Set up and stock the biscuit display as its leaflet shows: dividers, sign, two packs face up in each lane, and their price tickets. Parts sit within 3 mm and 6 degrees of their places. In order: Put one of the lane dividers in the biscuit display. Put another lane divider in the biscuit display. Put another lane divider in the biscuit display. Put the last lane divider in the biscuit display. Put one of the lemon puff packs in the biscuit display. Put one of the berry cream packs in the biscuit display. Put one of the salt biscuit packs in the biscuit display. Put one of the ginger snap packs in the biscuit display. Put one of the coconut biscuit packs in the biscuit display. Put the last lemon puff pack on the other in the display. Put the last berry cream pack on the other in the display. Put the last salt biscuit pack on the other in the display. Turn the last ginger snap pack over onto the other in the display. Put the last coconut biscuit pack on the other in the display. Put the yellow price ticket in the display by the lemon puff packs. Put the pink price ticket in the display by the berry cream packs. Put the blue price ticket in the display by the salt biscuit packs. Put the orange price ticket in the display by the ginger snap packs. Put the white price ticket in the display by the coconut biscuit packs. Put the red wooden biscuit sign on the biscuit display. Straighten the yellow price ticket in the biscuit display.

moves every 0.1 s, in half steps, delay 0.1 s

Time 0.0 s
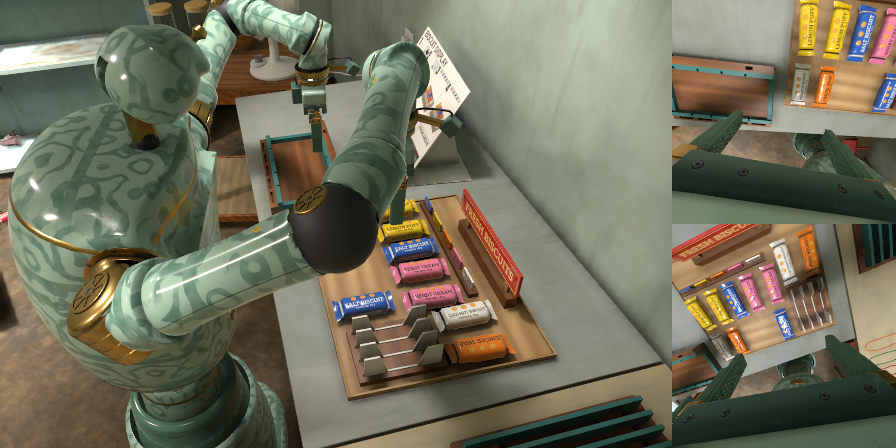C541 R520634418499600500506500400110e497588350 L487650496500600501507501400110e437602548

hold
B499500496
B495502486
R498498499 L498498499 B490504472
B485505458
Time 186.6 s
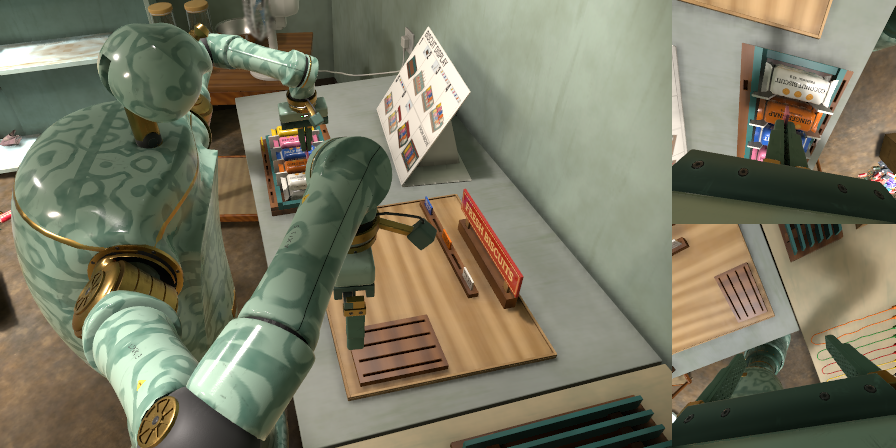C541 R502634361499600500507500400110e472596297 L476676526498599513402501481003e417623555

L418496573504500501500
L421496573504500501500
L422498571503500502500e404490455
L427500568503500502500e415504457
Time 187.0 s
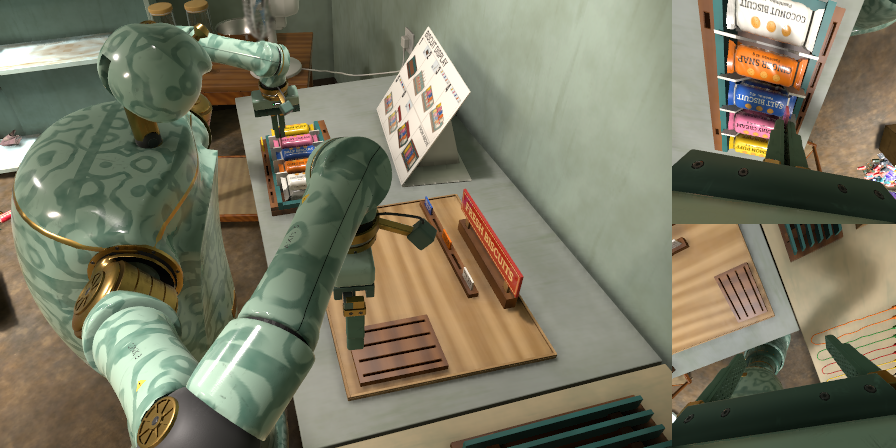C541 R502634361499600500507501400110e472596297 L458676542498599515402501481003e391615548

L434504561e433506460
L456518539e459510474
L481530516e486514492
L498520503
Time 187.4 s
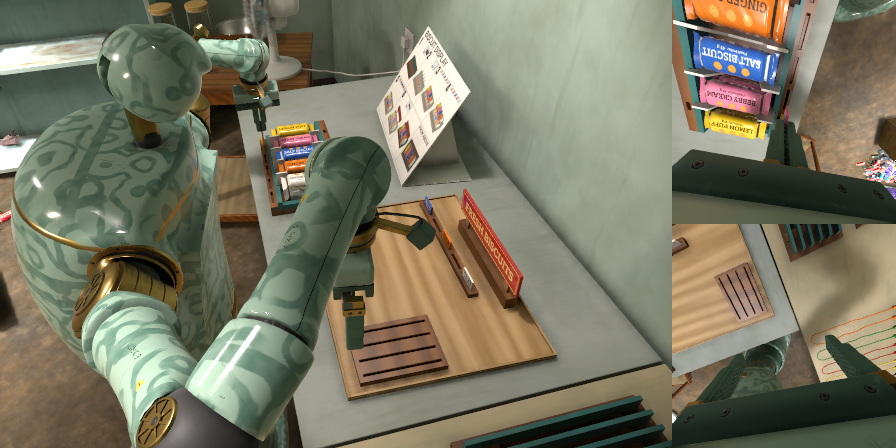C541 R502634361499600500507500400110e472596297 L446679552497599516402500481003e376616540

L500506500503500500500
hold
L498498499500500500500
L500500500
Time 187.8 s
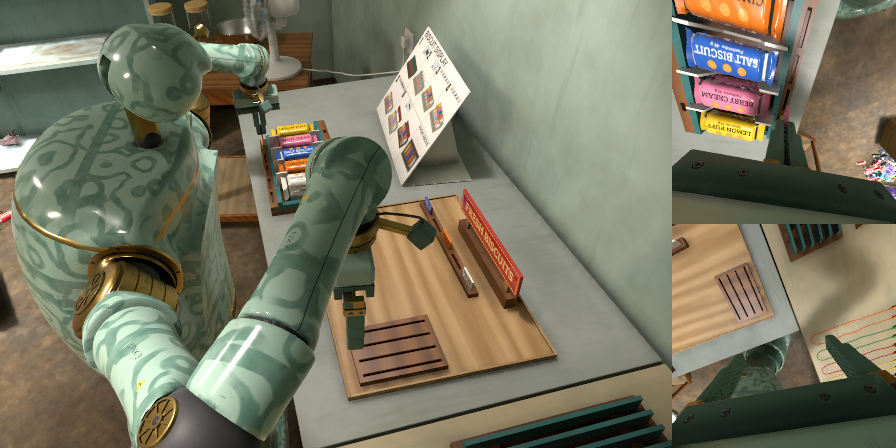C541 R502634361499600500507500400110e472596297 L446680552497598517402500481003e376617540

L500502500
L500516500
L499530502
L499540502502500501500
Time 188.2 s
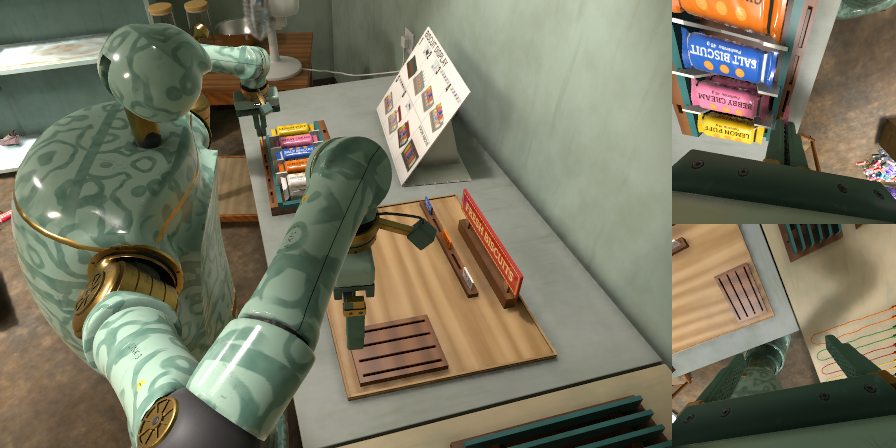C541 R502634361499600500507500400110e472596297 L446683553496599517402500481003e376618540

L500544500e505516506
L498536499500500500500e502516504
L498524499e503510502
L500512500
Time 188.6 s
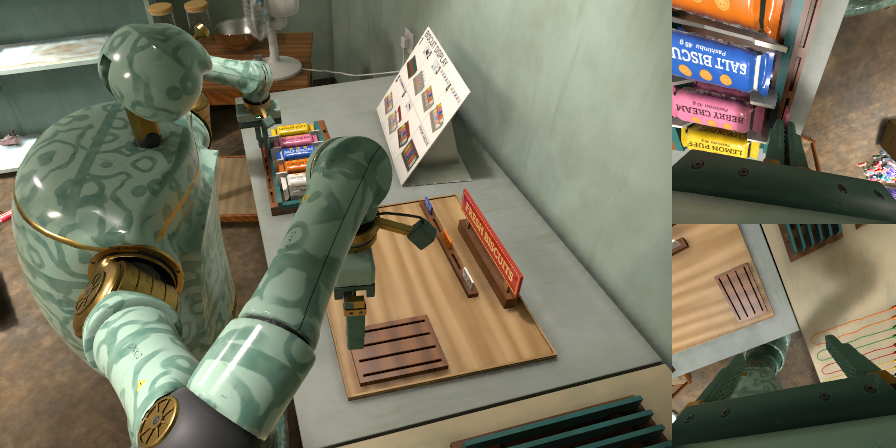C541 R502634361499600500507500400110e472596297 L445691553496598517402499481003e377621541

hold
hold
hold
hold
L500502500
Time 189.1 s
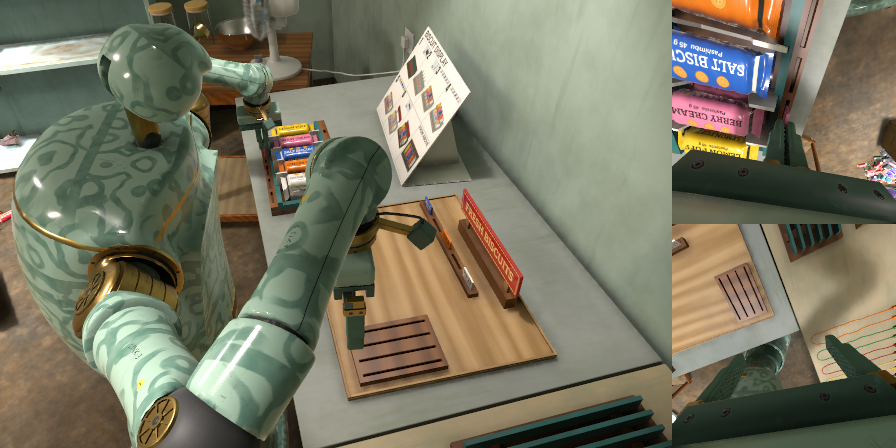C541 R502634361499600500507500400110e472596297 L446692553496598517402499481003e378621541

L500506500
L500510500
L500512500
L500510500
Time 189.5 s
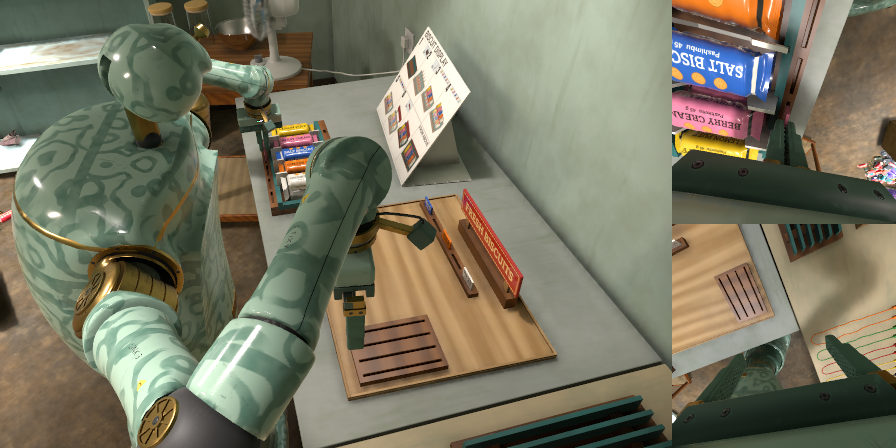C541 R502634361499600500507500400110e472596297 L446694553496598517402499481003e378621542

L500508497
L500506493497500500500
L501506496491500498500
L500504500485500496500
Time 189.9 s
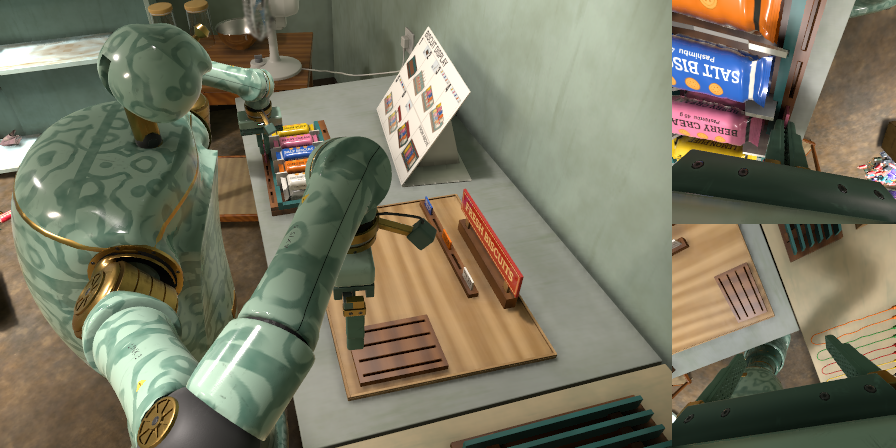C541 R502634361499600500507500400110e472596297 L446696552496599515402499481003e379622542

L498504503484500495500
L498506503487500498500e497512498
L499508504488500499500
L499508504490500497500
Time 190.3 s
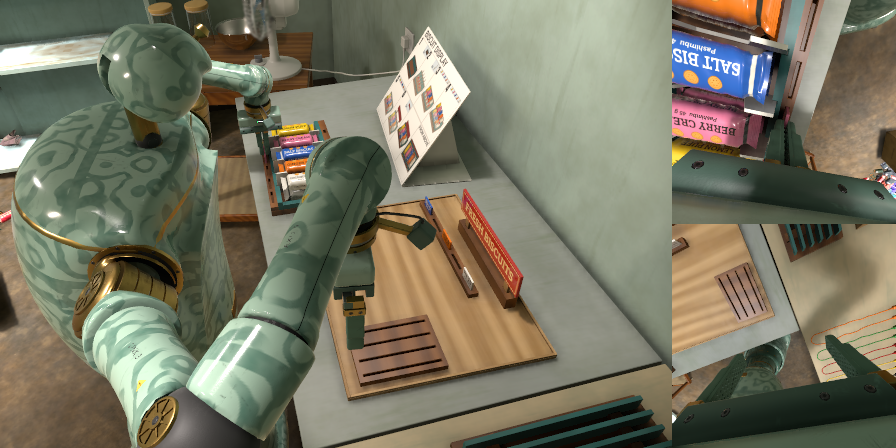C541 R502634361499600500507500400110e472596297 L446697553498600504402499481003e377623541

L499506502494500498500
hold
hold
L500500500500500500510
L499500502500500500509
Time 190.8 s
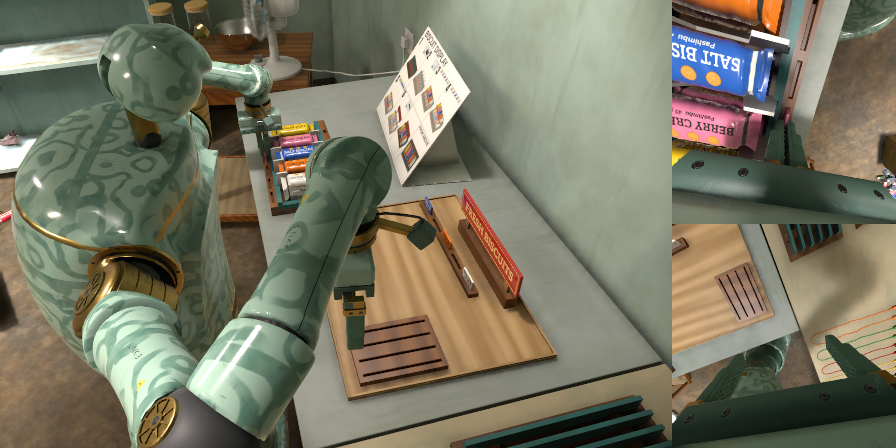C541 R502634361499600500507500400110e472596297 L446699553499600500402499481003e377624541

hold
L500498500
hold
hold
L500498500
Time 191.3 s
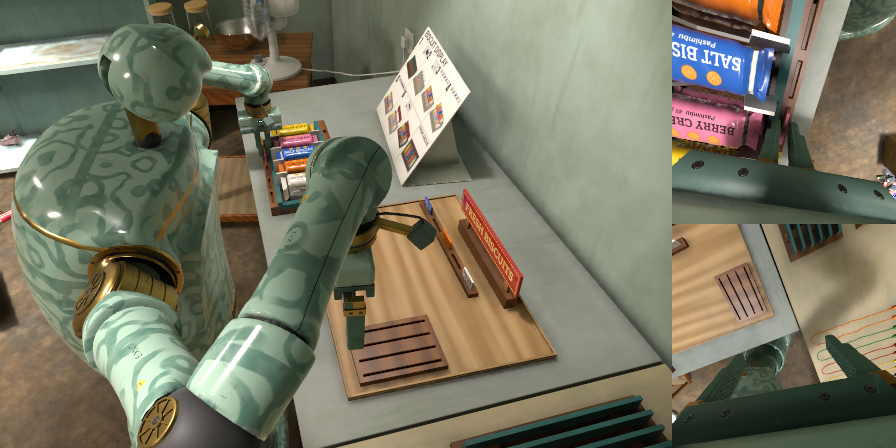C541 R502634361499600500507500400110e472596297 L446699553499600500402499481012e377624541

L500478500
L500450500
L508428493e500478497
L524416485e511476506
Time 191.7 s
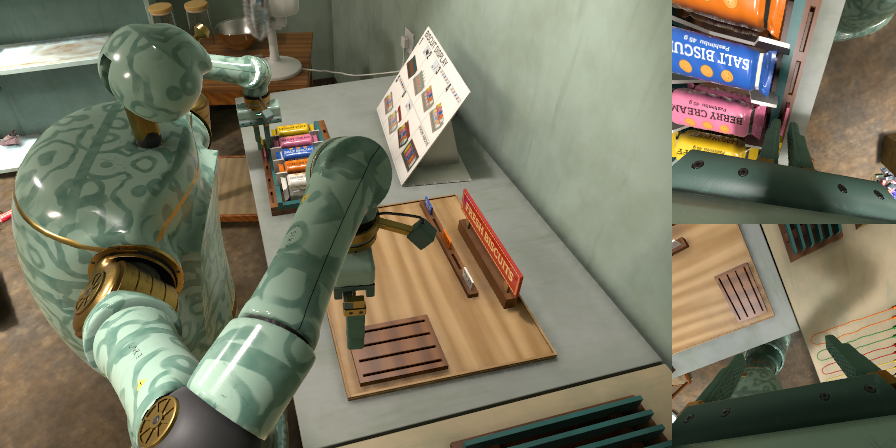C541 R502634361499600500507500400110e472596297 L446691553499600500402499481012e377622541

L549438472e538482523
L577468457e567492540
L590490450e585502546
L593502449498500499500
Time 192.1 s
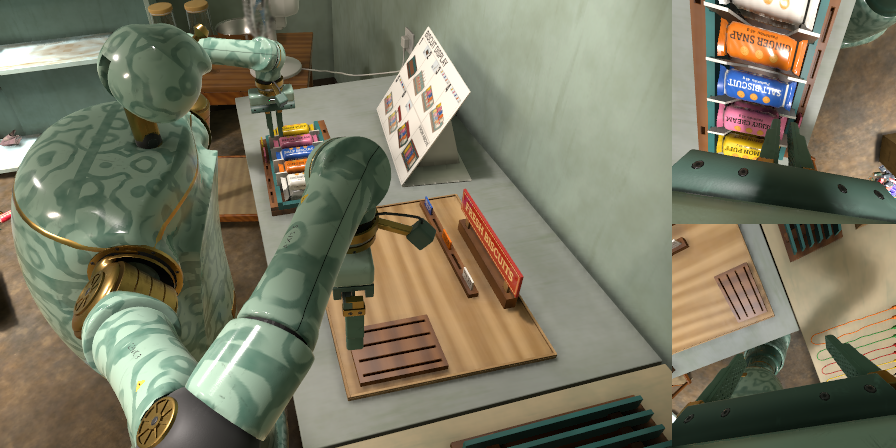C541 R502634361499600500507500400110e472596297 L459680546499600501402499481012e385618545

L593506449
L592506447
L592506447500500497500
L594508448
